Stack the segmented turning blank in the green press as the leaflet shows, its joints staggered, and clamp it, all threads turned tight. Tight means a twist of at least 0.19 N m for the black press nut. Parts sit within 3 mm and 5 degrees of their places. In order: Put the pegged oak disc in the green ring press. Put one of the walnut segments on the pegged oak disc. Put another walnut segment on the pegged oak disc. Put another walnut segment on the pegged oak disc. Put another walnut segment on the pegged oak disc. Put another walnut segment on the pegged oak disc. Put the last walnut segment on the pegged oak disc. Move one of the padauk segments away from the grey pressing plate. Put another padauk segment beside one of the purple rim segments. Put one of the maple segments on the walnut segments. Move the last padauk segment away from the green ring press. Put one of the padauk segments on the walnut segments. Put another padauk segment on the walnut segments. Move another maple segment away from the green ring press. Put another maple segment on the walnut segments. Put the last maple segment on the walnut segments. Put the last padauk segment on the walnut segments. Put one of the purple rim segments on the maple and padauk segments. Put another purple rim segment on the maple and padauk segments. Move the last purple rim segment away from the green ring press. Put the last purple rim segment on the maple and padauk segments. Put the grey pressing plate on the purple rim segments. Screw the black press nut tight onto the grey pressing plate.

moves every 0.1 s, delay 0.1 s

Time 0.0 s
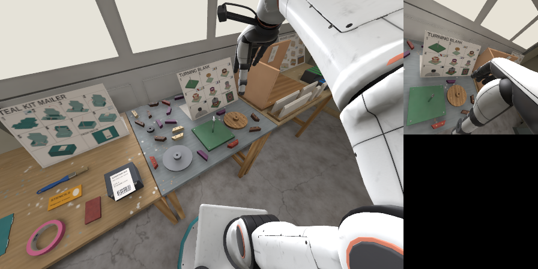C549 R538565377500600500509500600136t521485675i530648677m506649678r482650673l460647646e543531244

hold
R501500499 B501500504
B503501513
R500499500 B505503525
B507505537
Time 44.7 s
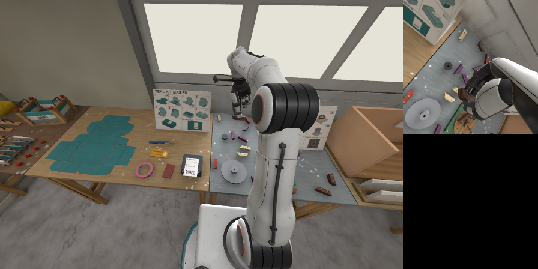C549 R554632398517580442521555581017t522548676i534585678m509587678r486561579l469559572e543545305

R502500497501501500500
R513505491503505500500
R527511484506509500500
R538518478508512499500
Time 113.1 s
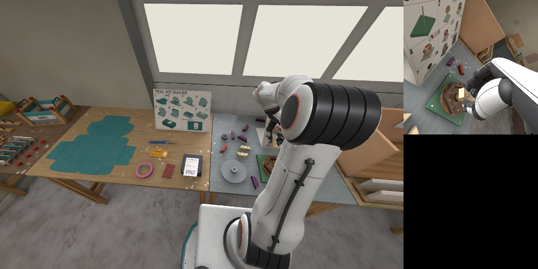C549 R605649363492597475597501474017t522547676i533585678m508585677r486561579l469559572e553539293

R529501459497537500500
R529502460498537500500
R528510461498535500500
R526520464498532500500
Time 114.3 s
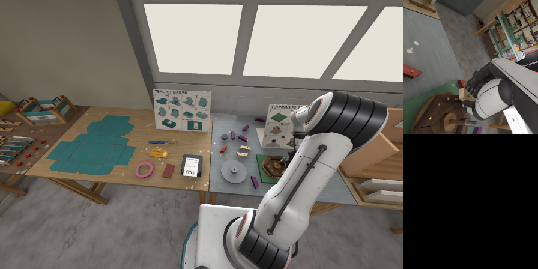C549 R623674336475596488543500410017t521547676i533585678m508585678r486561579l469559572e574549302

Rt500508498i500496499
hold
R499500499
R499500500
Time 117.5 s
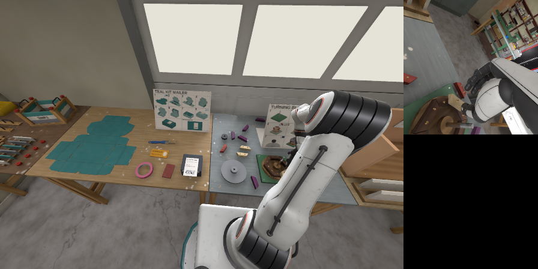C549 R624669332480598491533498406032t521539676i534593678m509593678r486557588l469556579e572546297

R500521454509526487500r500500503l501500502
R500529460508523488500r500500503l501500502
R499529471505517491500r500500503l500500502
R499521481502511494500l500500503
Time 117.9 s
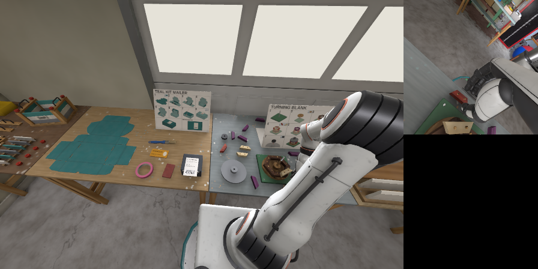C549 R625680317497600508500508400032t521539676i534593678m509593678r486557593l470556582e572542289

R499511490500506497500
R500503497500502499500
hold
hold
R498510502499499500500
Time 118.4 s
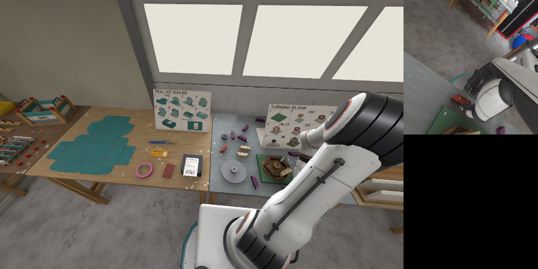C549 R625683314500600509495509401032t521539676i534593678m509593678r486557593l469556584e572542288

R497520503
R498523502
R500518500
R499513499
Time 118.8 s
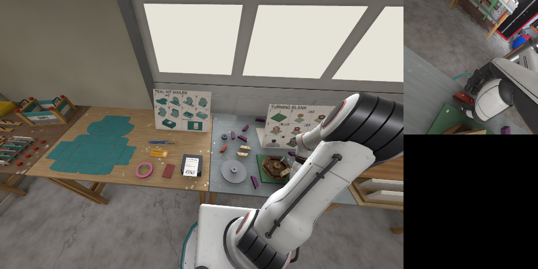C549 R624691315500600508496508400032t521539676i534593678m509593678r486557593l469556584e576546294

R499509499
R500505500
R500502500500499500500t500497501
Rt501496501i500501500
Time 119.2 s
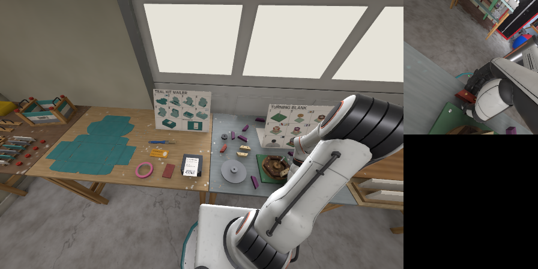C549 R624695315500600508496508400030t521542676i534593678m509593678r486557593l469556584e577547295

hold
Rt500500501i500498500m500497500
R500500501t500506501i500492500m500495500
Rt500503500i500491500m500495500
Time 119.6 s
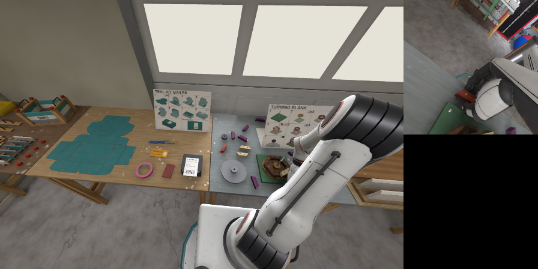C549 R624695315500600508497508400026t521543677i534590678m509590678r486557593l469556584e577547295

Rt500505500i500495500m500495500
Rt500501500i499500500m500495500
Rt500504499i500499499m500499499
Rt501510497i499495499m500498498r500500497l501500497
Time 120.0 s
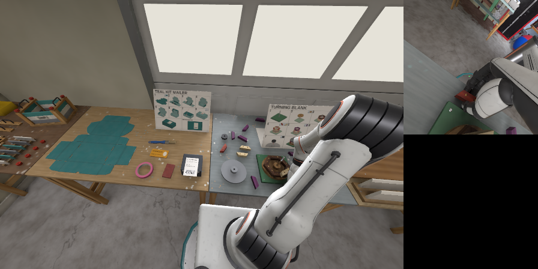C549 R624695315500600508497508400020t521545677i533586678m509586678r486557593l469556584e577547295

Rt501515495i499493498m500496497r500500496
R500497499500499500500i499492498m499494498r500500496l501501496
R505487499500495500500m499493497r500500496l501501496
R511477500500489499500r499500496
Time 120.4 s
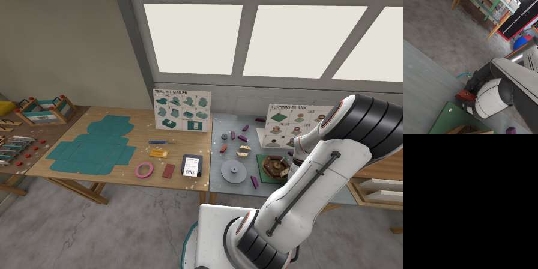C549 R625693315500600508500508400017t521548676i534585678m509587677r486557589l470557579e576546294

R520479501499480499500r499501496l500501497
R526488501498472500500m500494498r500501496l500501497
R530494501498468499500
R531496501498467498500r500501496l500501497
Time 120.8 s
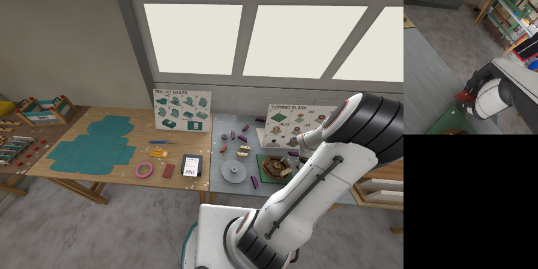C549 R635686316497600506537507407017t521548676i534585678m509587677r486558584l470558576e573543290

R531497501498468498500
R531497502498468498500
R531497502499468497500t502513497r499502498l500501498
R530497501499468497500
